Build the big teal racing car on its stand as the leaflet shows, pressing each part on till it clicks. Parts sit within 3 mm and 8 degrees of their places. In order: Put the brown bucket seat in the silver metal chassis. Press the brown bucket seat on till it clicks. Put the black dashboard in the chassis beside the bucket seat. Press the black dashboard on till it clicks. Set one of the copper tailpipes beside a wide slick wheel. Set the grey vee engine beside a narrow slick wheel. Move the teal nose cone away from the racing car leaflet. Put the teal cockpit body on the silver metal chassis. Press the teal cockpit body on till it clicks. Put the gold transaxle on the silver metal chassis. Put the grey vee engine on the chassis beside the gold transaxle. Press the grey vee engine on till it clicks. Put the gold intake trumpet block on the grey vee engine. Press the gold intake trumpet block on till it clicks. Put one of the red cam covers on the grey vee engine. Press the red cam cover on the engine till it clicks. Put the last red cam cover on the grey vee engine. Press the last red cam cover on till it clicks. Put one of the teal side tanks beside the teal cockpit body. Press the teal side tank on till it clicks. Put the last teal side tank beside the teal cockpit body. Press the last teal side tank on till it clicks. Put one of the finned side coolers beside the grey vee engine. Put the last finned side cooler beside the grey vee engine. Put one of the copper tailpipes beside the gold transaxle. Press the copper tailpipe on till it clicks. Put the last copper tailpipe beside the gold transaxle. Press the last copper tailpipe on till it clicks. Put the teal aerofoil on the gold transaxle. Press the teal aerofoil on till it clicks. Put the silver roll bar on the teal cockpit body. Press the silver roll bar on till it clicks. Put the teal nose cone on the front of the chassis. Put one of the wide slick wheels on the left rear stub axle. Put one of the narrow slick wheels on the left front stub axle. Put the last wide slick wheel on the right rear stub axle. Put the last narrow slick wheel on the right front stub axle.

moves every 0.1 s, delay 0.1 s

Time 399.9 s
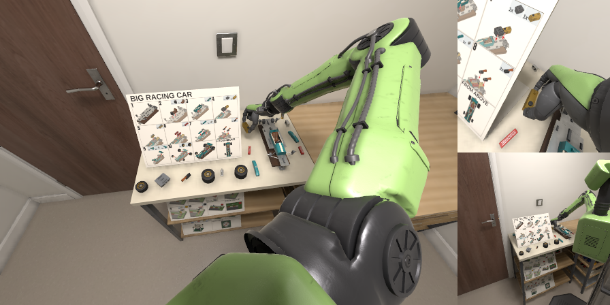C552 R520632390475596490461500592029t518517624i515577625m506544563r490542556e572534332 E462552

R501485499e497481502
hold
hold
hold
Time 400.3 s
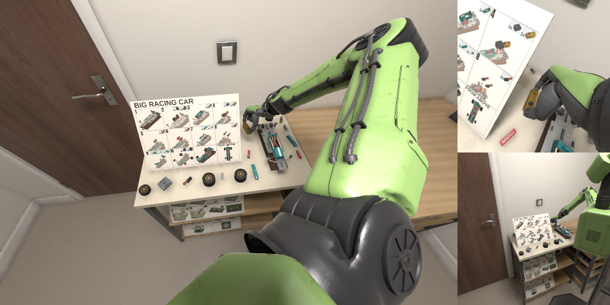C552 R521633390476597490461500592029t517517624i515577625m506545563r490543555e572534332 E462552

hold
hold
R507499506500502500500
R516499514500505500500
R527500521500508500500t501541485
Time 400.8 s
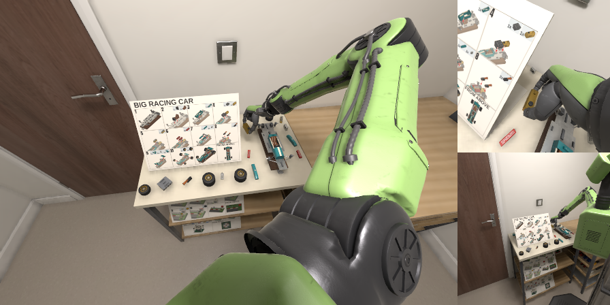C552 R523633391476597490463500593029t517517624i515577625m506545563r490543555e572534332 E462552

R533499525501510500500
R537498526501511500500
R537497524501510500500
R534496520501509500500
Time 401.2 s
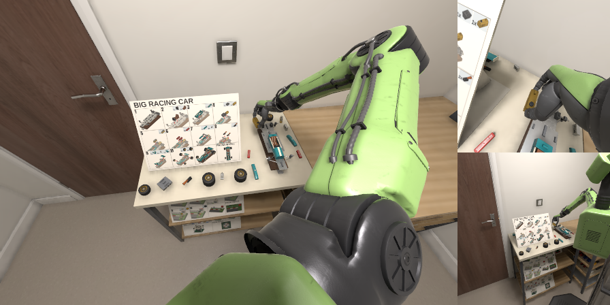C552 R536632402474596494476499597029t514517624i515577625m506545563r490543555e575537331 E462552

R529497516500508500500
R522497512500506500500
R515498508500504499500
R508498504501502499500t505541486
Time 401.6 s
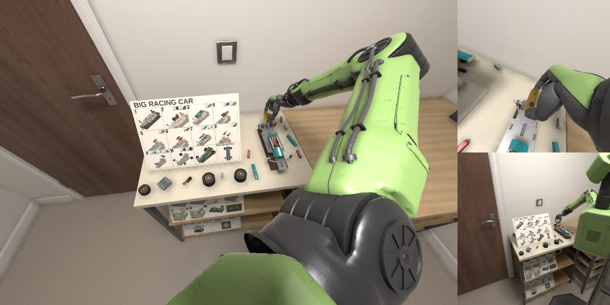C552 R547631408473596497486499599029t514517624i515577625m506545563r490543555e576539331 E462552

R502499501
hold
hold
R500502500
